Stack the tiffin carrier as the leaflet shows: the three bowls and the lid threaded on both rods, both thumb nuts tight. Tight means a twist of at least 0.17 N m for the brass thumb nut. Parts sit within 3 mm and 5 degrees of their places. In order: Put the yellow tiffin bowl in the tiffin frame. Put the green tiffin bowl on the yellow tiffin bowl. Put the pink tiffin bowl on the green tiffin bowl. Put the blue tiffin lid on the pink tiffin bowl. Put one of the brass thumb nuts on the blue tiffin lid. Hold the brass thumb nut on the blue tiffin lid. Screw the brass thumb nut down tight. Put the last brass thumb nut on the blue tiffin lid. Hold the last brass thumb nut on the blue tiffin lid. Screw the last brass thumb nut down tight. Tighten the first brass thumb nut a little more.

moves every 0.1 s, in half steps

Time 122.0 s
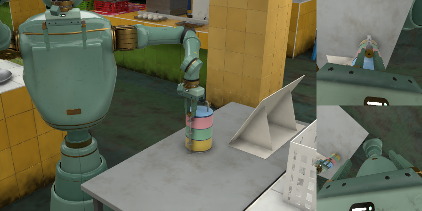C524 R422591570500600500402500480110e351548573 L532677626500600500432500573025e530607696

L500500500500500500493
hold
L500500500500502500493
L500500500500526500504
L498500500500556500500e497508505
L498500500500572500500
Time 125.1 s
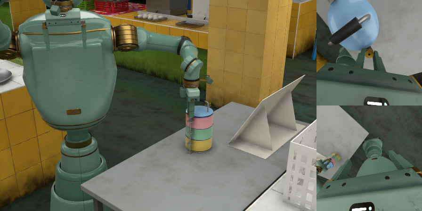C524 R422590571500600500402500480110e351548573 L532677626500600500509500400024e527621698

L498500500500578500500e496514499
L498500500500576500500
L500500500500576500500e494518499
L500500500500576500500
L500500500500576500500e494518499
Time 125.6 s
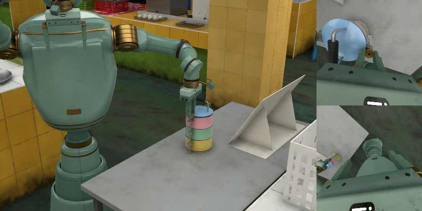C524 R422590571500600500402500480110e351548573 L532677626500600500441500419023e526625697

L498500500500576500500
L498500500500576502504e494518499
L500498500500578502500
L500498498498576500500e493516498
L500500498498572500500e491522498
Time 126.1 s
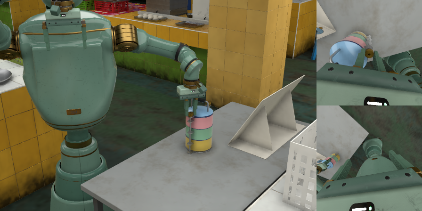C524 R422590570500600500402500480110e351548573 L532677625500600500402500479024e524629697

L498500500500550500500
hold
L498500500500504500500
hold
L498500500500502500492
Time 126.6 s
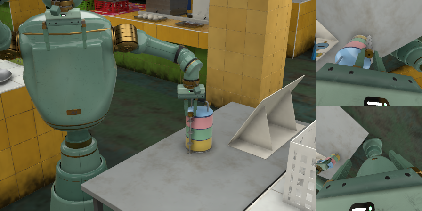C524 R422590571500600500402500480110e351549573 L532677625500600500400500501024e523631697

L498500500500510502500
L498500500500520502500
L498500500500526500500e496510499
L498500500500528500500
L500498500500526500500
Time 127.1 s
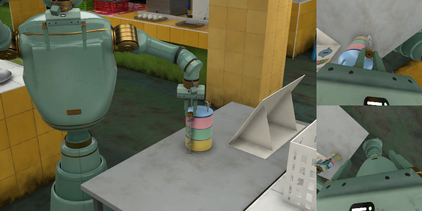C524 R422590571500600500402500480110e351549573 L532677626500600500402500519023e523632696

L498498500500524500500e496510499
L498498500500518500500
hold
hold
L500498500500514500500
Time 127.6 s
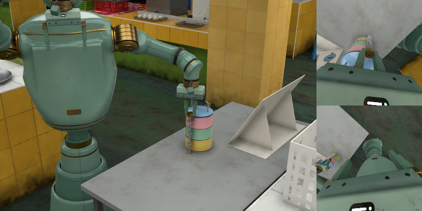C524 R422590571500600500402500480110e351549573 L532677626500600500405500531023e522633696

L500498500500524500500
L500498500500528500500
L500498500500530500500e495510497
L500498500500530500500
L500498500500526500500
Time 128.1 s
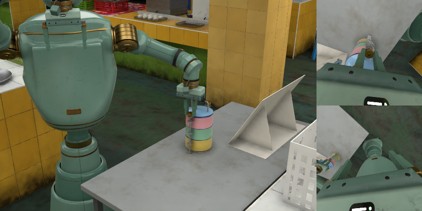C524 R422590571500600500402500480110e351548573 L532677626500600500414500550024e522635696

L500498500500516500500
hold
hold
L500500500500502500520
hold
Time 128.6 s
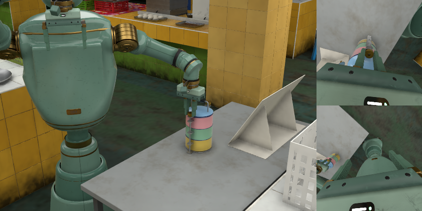C524 R422590571500600500402500480110e351548573 L532677626500600500419500558026e522635696

hold
hold
L500494502
L500474502500492500500
L501454504500480500500e517466502
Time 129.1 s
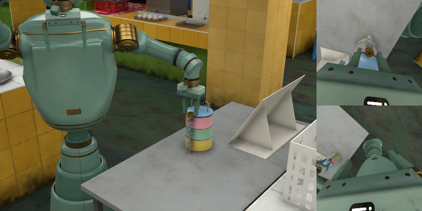C524 R422591571500600500402500480110e351548573 L532675626500600500418500557044e523633696

L504454507500450500500e514464507
L509464512500420500500e510462514
L512474514500408500500e506462517
L510480514500406500500e504466516
L510482514500406500500e501470514
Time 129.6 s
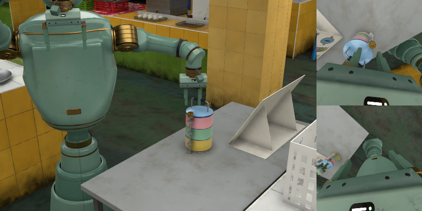C524 R422590571500600500402500480110e351549573 L534666628500600500400500498044e525623699

L510482514500406500500e499472515
L510482514500408500500e499470513
L512482514500406500500e499470513
L512484514500406500500e497470515
L512486516500406500500e497472511
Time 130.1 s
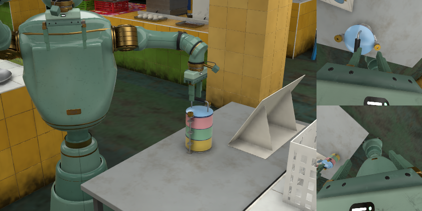C524 R422591571500600500402500480110e351549573 L537661632500600500440500420044e524615703

L512488518500406500500e495476512
L512490518500406500500e495474512
L512492518500406500500e495476512
L513496519500406500500e491480513
L513498519500406500500e492476510
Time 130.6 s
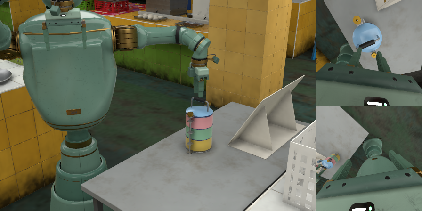C524 R422591571500600500402500480110e351549573 L541659637500600499527499404044e522609707

L515498519500406500500e491474514
L515500521500408500500e491476513
L515500521500406502500e491478513
L515500519500406502500e492476510
L515498519502406500500e492474510
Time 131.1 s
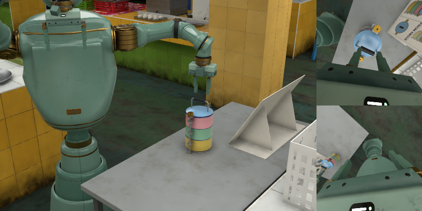C524 R422591571500600500402500480110e351548573 L545658642500600499592500462044e520602710

L515500521502406500500e493476506
L515500521500408500500e492476508
L515498519500406500500e492474508
L515498521500406500500e491472506
L515500521500406500500e491470504
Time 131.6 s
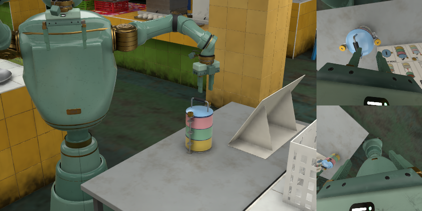C524 R422591571500600500402500480110e351548573 L550658648500600500582500557044e518594712

L513500519500406500500e491470504
L513500519500406500500e494474501
L512502518500406500500e496474499
L512506516500406500500e497474497
L509508512502406500500e501478494
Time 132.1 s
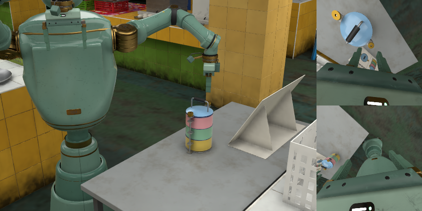C524 R422591571500600500402500480110e351549573 L553659653500600500505500600044e516587712

L506512509502408500500e501476494
L504516507500406498500e502476491
L501518504500406498500e503478489
L500522502500406500500e507480486
L500524500500406500500e508482484
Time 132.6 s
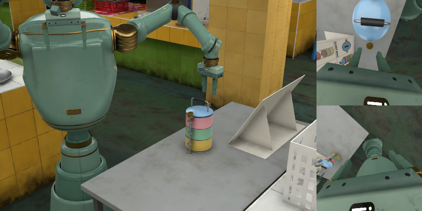C524 R422591571500600500402500480110e351549573 L555664655500600501424499565044e518580709

L500524500500412500500e509484486
L499530502500432500500e511494487
L499534502500458498500
L500522500500480498500
L500506500500494500500
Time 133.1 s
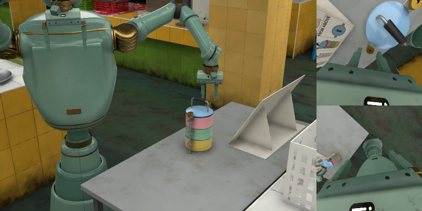C524 R422591571500600500402500480110e351548573 L555672655500600500401500517044e520579706

hold
hold
L496502499
L493508498500500500495
L496518499
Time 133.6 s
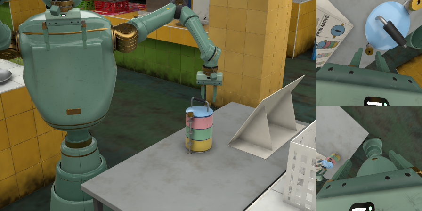C524 R422590571500600500402500480110e351548573 L554674654500600500401500516039e521579705

L498524500
L498516500
hold
L500500500
L500500500500500500493
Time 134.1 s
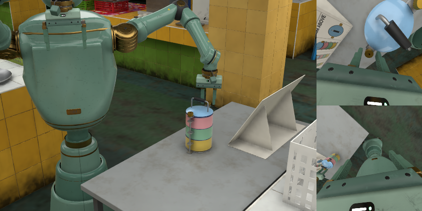C524 R422590571500600500402500480110e351548573 L554677654500600500401499516034e522580704

hold
L500498500500500500493
hold
L499498502500500498493
hold
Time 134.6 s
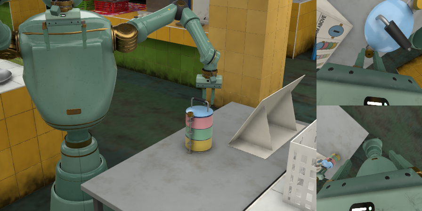C524 R422591570500600500402500480110e351548573 L554677654500600500401500516024e522580704

L500500502500506500493
L500500500500534500504e498512507
L500500500500562500500
L500500500500574500500e497516511
L500500500500578500500
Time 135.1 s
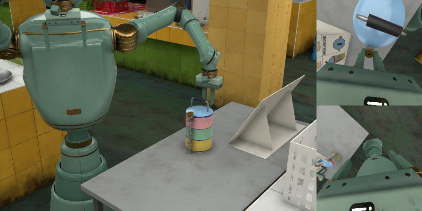C524 R422590571500600500402500480110e351548573 L554677654500600500419500559023e521583706

L500500500500578502500e498520509
L500500500500580500500
L500500500500578500500
L500500500500578500500e496516509
L500500500500580500500
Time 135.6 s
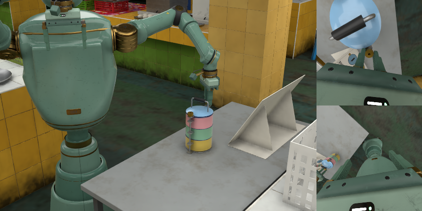C524 R422590571500600500402500480110e351548573 L554677655500600500481500598023e520587709

L500500500500580500500e496520509
L500500498500578500500
L500500498500578500500
L500500498500580502500e496518507
L500500498500580502500
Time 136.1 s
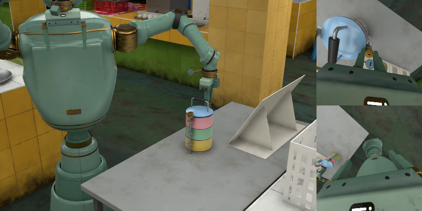C524 R422591571500600500402500480110e351549573 L554677655500600501553499585024e519592710

L500500498498580500500e496518507
L498498499498580500504
L498498499500578500500e496518507
L498500499500578500500
L498500499500578500500e494518508
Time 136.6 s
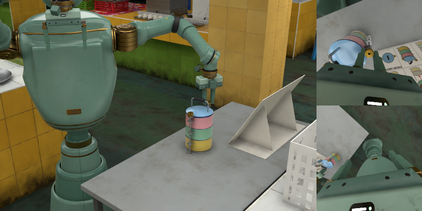C524 R422591571500600500402500480110e351548573 L554677654500600500597500525025e518596712

L498500500500580500500
L498498500500578500500e495518505
L498498500500578500500
L498500500500578500500e497518503
L498500500500572500500
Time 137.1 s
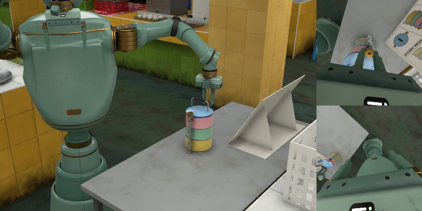C524 R422591571500600500402500480110e351549573 L554677654500600500588500453025e517601713

L500500500500546500500
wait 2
L500498500500500500504
hold
L500498500500500500492
L500498500500510500500e500508500
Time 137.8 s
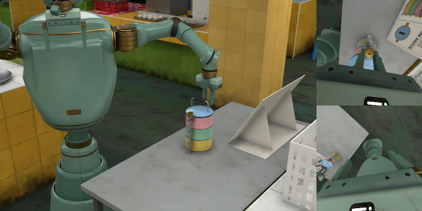C524 R422590571500600500402500480110e351549573 L554677654500600500581500441023e517602713

L500498500500522500500e497514503
L500498500500526500500
L500498500500528500500
L500500500500528500500
L498500500500526500500
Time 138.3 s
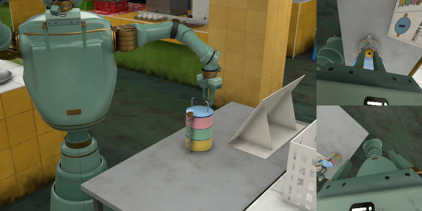C524 R422590571500600500402500480110e351549573 L554677654500600500566500425023e517604714

L498500500500518500500
hold
hold
L500500500500514500500
L500500500500526500500
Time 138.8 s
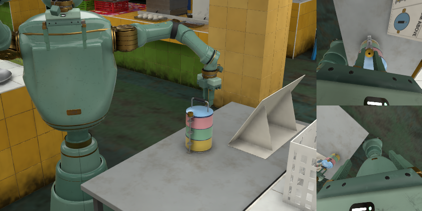C524 R422591571500600500402500480110e351549573 L554677654500600500557500418023e516604714

L500500500500528500500e497512503
L500500500500528500500
L500500500500530500500
L500500500500528500500
hold
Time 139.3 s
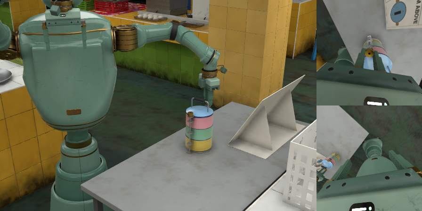C524 R422590571500600500402500480110e351549573 L554677654500600500535500406023e516606714

L500498500500506500500
hold
hold
L500498500500512500500
L500498500498520500500
